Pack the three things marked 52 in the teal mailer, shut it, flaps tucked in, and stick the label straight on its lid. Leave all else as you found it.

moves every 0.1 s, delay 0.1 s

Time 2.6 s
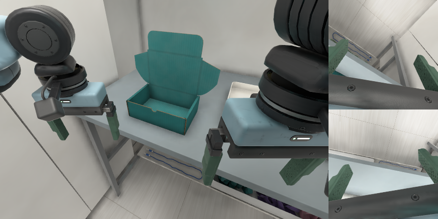C538 R532556278500600501400500499110e608516277 L458567307500600500400500498110e390524274 E500537

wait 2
R500501500e500499500 L500501500e500499500
Re501497500 Le500497500
Re501495500 Le499495499
R500501500e501494500 Le499493499
Re502493500 L500502500e499492499
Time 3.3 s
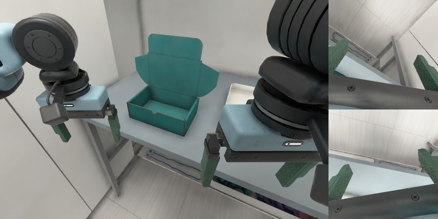C538 R532559279500600501400500498110e608518278 L458571308500600500400500498110e390526274 E500537

Re502491499 Le499491499
R500501500e502491499 Le499490499
Re501490500 Le500489499
Re501488499 Le500487498
Re501489499 Le500488498
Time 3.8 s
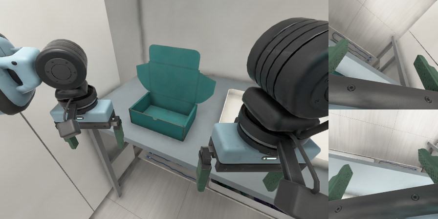C538 R532569281500600501400500499110e609523280 L458581311500600500400500498110e389531277 E500537

Re501490499 Le500488498
Re501488498 Le501487498
Re501488498 L499501500e501487498
Re500487497 Le502486497
Re500488497 L500500500e503487498
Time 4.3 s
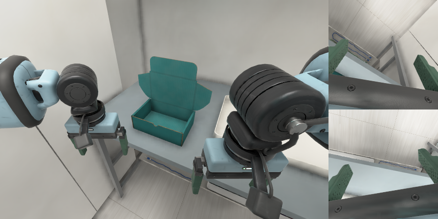C538 R532582286500600501400500498110e609529284 L458593315500600499400500498110e390536280 E500537

R500500499e500490497 L500499500e502489498
Re500493498 Le501492498
R500498500e500493498 L500498500e501493498
Re500495498 Le502494499
hold
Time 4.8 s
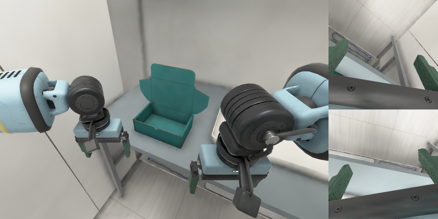C538 R532589290500600501400500499110e609532286 L457601319500600499400500498110e390538283 E500537

hold
hold
hold
hold
E499500
E486502
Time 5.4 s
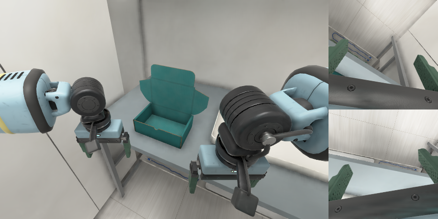C538 R532590290500600501400500499110e609532286 L458602319500600499400500498110e391538283 E500537

E459507
E426512
E400517
E390518
E399517
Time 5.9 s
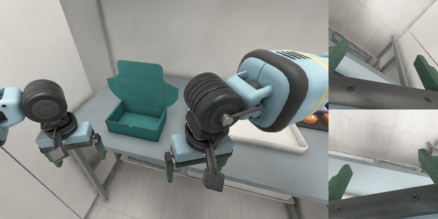C540 R515589296499600501404500473110e590531312 L435601305500600499404500473110e380537253 E485540

E427512
hold
hold
hold
hold
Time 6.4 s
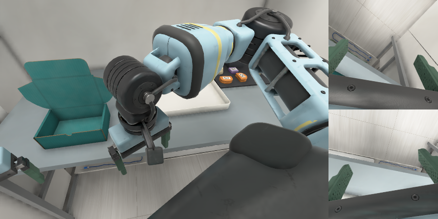C544 R488588296499600500420500440110e553529339 L411599276500600500420500439110e379535207 E464543

hold
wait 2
L500500501500501500500
L502502503501503501500
L506504507503508502500e500510504
L510506511505513503500e501518508
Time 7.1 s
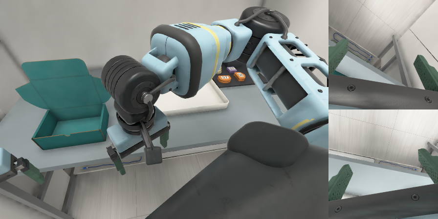C544 R488588296499600500421500439110e552529340 L412600277499600501419500442110e379536207 E463544

L514508515507517504500e502521510
L518509520509521506500e504524513
L522508524511524506500e505529513
L524505526513524506500e506534512
L527502528516524507500e508538511
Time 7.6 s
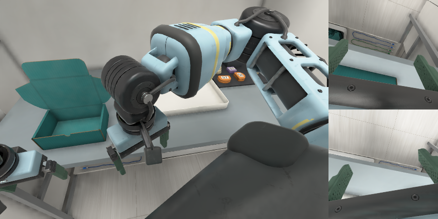C544 R488588296499600500421500439110e552529340 L421604287494598519403498476110e381548213 E463544

L527497528517523507500e510539509
L525492526518520507500e512539507
L521490523517516507500e512538505
L517488521516513507500e513536503
L511487517515510506500e513532501
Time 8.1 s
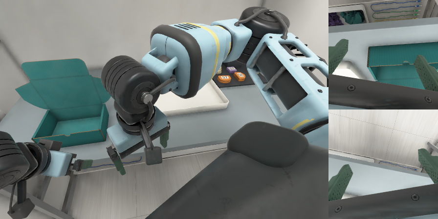C544 R488588296499600500421500439110e552529339 L434600302493586551402486512110e386569218 E463544

L507487513513507505500e511527499
L504490509510504504500e510521499
L502492506507502503500e507513499
L501496503504501502500e504507499
hold
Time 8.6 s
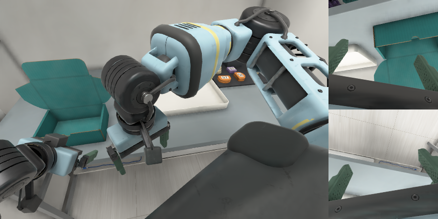C544 R488588296499600500421500439110e552529340 L436595307492574567405475517110e392582218 E463544

hold
hold
R509501508500502500477 L499501489497500498500
R519502517500504499500 L499502476493500496500
R531504527499508498500 L498503464488501494500
R541506534499512497500 L498504454483501491500
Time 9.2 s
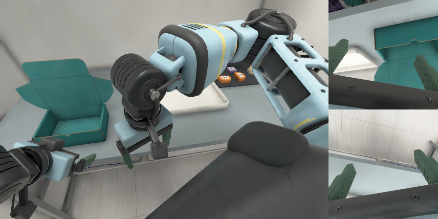C544 R492588300500600500419500442090e558531340 L436595302495577563404478519110e391583215 E463544

R548507537500515497500e562510491 L498504446478501489500
R551508536500518496500e561510486 L498504442476502489500
R552509533500520495500e556512482 L497503444478502490500e488491477
R554510531501522494500e554513478 L497502449480501491500e485482475
R556510528502524494500e550512474 L498501460485500494500e488483479
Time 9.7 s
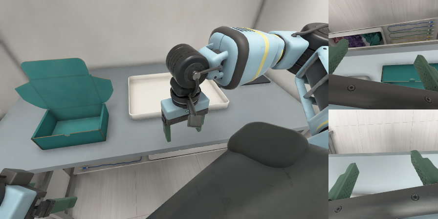C544 R518592319506600498405505468087e590537334 L436597274512594531403504525110e385579204 E463544

R558512525501525493500 L499502472490500496500e493493485
R559511522502526493500 L499500486
R559512520503527493500
R560512518504528492500 L500500499499500500500
R560511516504528492500 L500500500
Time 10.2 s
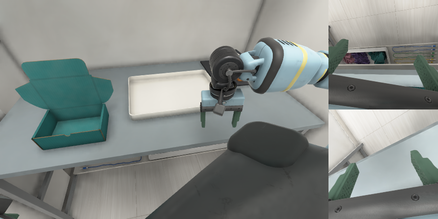C544 R549599333516599496403516517087e616545318 L435597261519597517404515524110e381575196 E463544

R561510514505528492500
R561510512506528491500
R562509511506528491500e520508468
R562508510507528491500e518508469
R561507509507527491500e513501473
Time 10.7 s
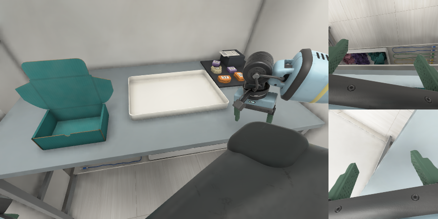C544 R583604341527596493429525565087e631549299 L435597261519597516404515523110e381575197 E463543

R562506509508526491500e511491476
R564505509509525491500e509490478
R562502509509524491500e507493482
R562501510509524492500e505499485
R563499511509522492500e504500488
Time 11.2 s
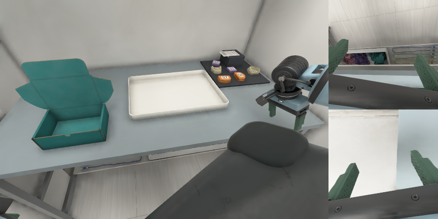C544 R618608346538592490474521594087e637548286 L435598261519597516404515524110e381575197 E463544

R562497511509520492500e502500494
R561494512509519492500e501499497
R558493513508517493500e499501503
R554491515507514494500e497500509
R541492513505510495500e497499508
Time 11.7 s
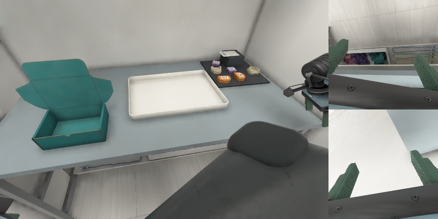C544 R652606352546588487514507599087e638548283 L435598261519597516404515523110e381575197 E463544

R527494510504506497500e497499508
R513496506e499499504
R503499503501500499500
hold
hold
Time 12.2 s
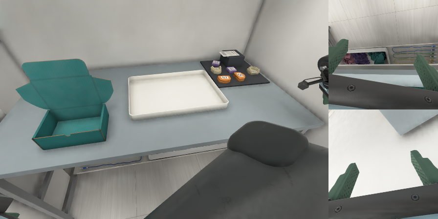C544 R665604356548587487525500597087e636548286 L434598261518597516404514524110e381575197 E463543

hold
hold
B501498503
B503494510
B506488520
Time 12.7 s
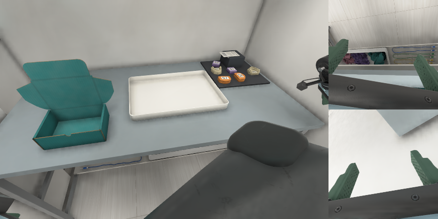C544 R665604357549586488525500597087e637548286 L435598261519597516404515524110e381576197 E463544

B510482531
B513476540
B515472548
B517469553
R500500500 B519467556
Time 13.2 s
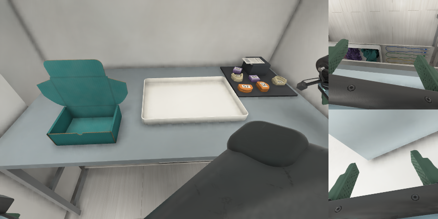C544 R665604357549587488525500597087e637548282 L435598261519597516404515524110e380576198 E463544

B519467556
B518468555
B517470552
B515473547
B513477539
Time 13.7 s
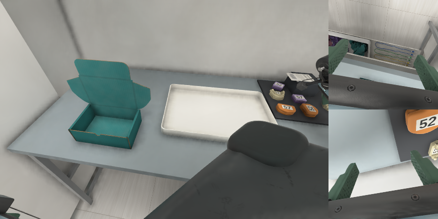C544 R665604356549587487525500597087e637548283 L435598261519597516404515523110e380575197 E463544

B510482531
B506488521
B503495510
hold
hold
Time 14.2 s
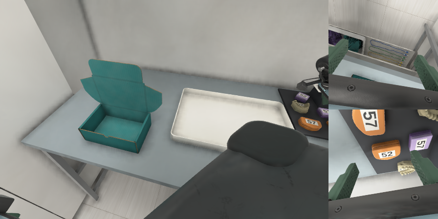C544 R665604356549586487525500597087e636548286 L435598261519597516404515523110e381575196 E463544

hold
hold
R511505501500502500500
R521509501500503500500
R523513500500503500500
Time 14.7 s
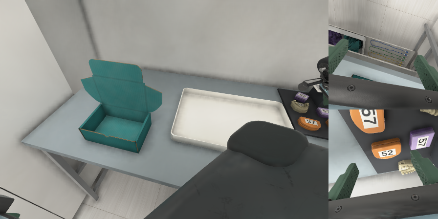C544 R668605357548586486527500596087e636548287 L435598261519597516404515524110e381575197 E463544

R521517499
R518520497500501500500
R514521496
R512522496e499507504
R512522496
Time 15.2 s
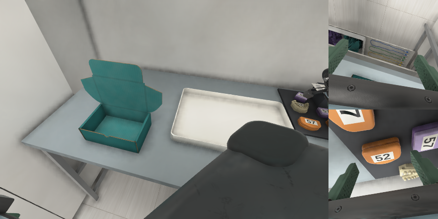C544 R678616356548586485530500596087e635549291 L435598261519597516404515524110e381576197 E463544

R511520496
R510518497
R505510499
hold
hold
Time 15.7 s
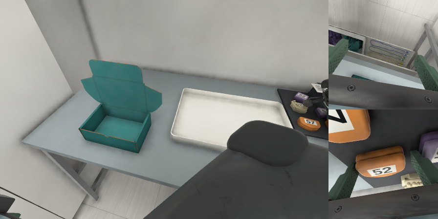C544 R683625354548586485529500596087e633551293 L434599261519597516404515523110e381576197 E463544

R500499499500500500495
R501500500
R501500500500500500495
R500500500500500500495
R499500500500500500495
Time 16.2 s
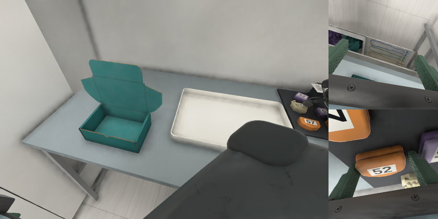C544 R683624354548586485529500596077e633551293 L434599261519597516404515524110e381576197 E463544

R500500500500500500495
R500500500500500500495
R500500500500500500495
hold
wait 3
R500489500
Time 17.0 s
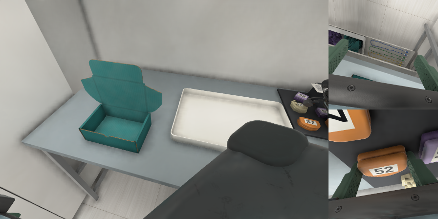C544 R683624354548586485529500596072e633551293 L434599261519597516404515524110e381576197 E463544

R497478501
R487474505500498501500
R474474510500495502500e503497492
R459476513499493502500e503499494 Le500501501
R446479515499491503500e501498497
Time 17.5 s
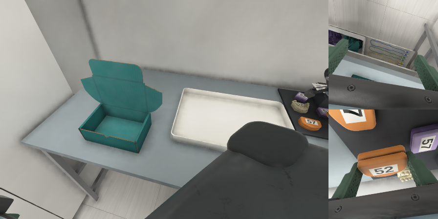C544 R675611356547587488524501597072e636548289 L435598261519597515404515523110e381575196 E463544

R439481513499489504500e501497498
R437486508499488504500e501500498
R437487505500488504500
R436490502499488503500
R435492500499487503500e497502507
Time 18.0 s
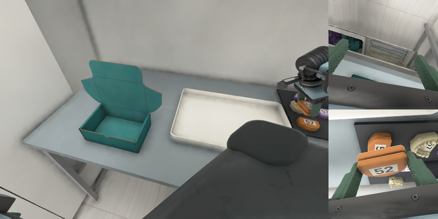C544 R641604362544590497503502600072e636549288 L434599262519597516404515524110e381576197 E463543

R435493497499487504500e496504509
R436495494499487504500e496502510
R436496493500486503500e493500515
R435497492500486502500e492499518
R436499490499486502500e489501523
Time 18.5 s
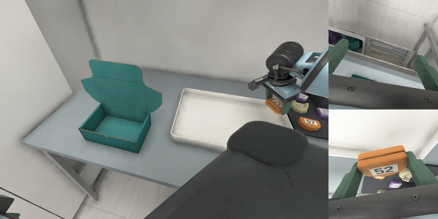C544 R607599358539592507477502597072e634548293 L435598261519597516404515523110e381575197 E463543

R436498490500486503500
R436499489500486502500
R436500488500486501500
R436500487500486501500
R437501487501486501500
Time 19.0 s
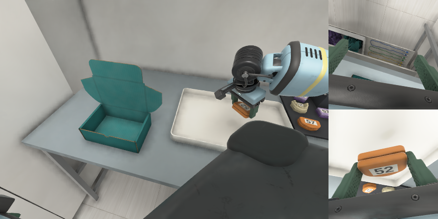C544 R571599352533593518452501588072e625547308 L435599261519597516404515523110e381576197 E463544

R438501487501486501500
R437501486501486501500
R438501486501487501500e452496536
R438501487501487500500e447495534
R437500487502486499500e440496531
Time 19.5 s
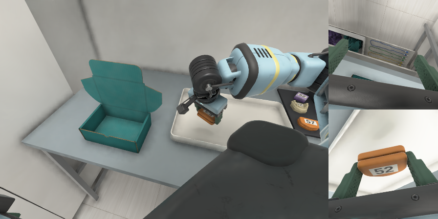C544 R537599344526592528431498572072e602546329 L434599262519597516404515524110e381576197 E463544

R437501487502487499500e437498526
R436500487502487500500e435492520
R437501487502487499500e432484513
R437499489502487499500e434479506
R437499490502488499500e435485500
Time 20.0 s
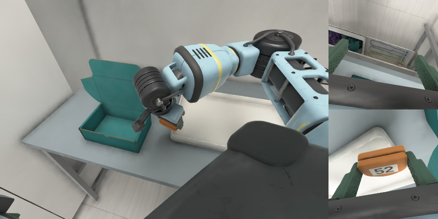C544 R502599336521590537415498553072e567541341 L435598261519597516404515524110e381576197 E463544

R437500491502488499500e437494495
R437499492502488499500
R436498493503489499500
R436497496503489498500
R435495498502490498500
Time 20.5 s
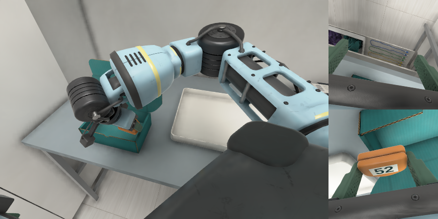C544 R467598331515588545406499534072e532537337 L435598261519597516404515524110e381576197 E463544

R438495501502493499500
R442494504501495500500
R456495505
R471496504
R486498503501499501500
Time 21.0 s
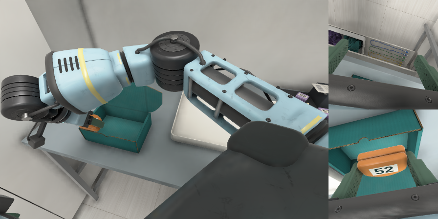C544 R438595331513587548403501524072e507537323 L435598261519597516404515524110e381576197 E463544

hold
hold
hold
hold
R504504511
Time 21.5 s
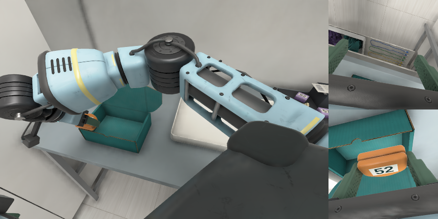C544 R435595332511587549403500523072e504538321 L435598261519597516404515524110e381576197 E463544

R509508523
R512512533499501500500
R513514538
R514516540500501500500
R514517537501501500500
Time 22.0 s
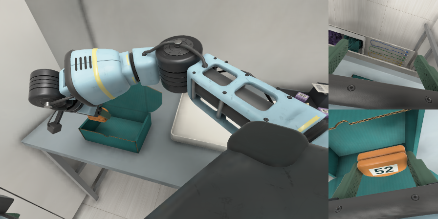C544 R441600348512587548403500525072e509540326 L435598261519597516404515524110e381576197 E463544

R510523527
R506530517500501500500
R503534507
R501533501
R500528499
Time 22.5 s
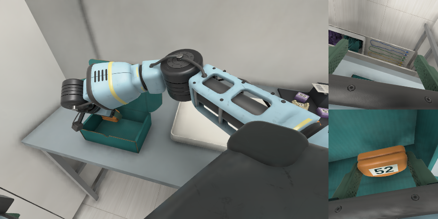C544 R444616358513587548403500526072e512548328 L435598261519597516404515523110e381576197 E463544

R500522499
R500517500
R499513500500500500510
R500508500500500500509
hold
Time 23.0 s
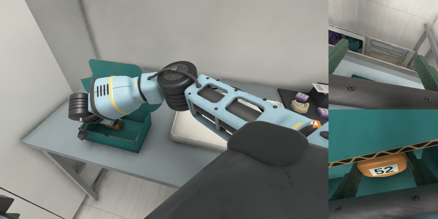C544 R444626358513587548403500526080e511555326 L435598261519597516404515524110e381576197 E463544

hold
hold
hold
R500487500
R500474500
R500463500
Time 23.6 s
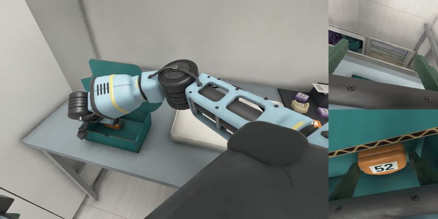C544 R444622358513587548403500526081e511554327 L435598261519597516404515524110e381576197 E463544

R502460498500500500482
R512462489
R526469479500502500500
R540479471499503500500
R550487466499504500500
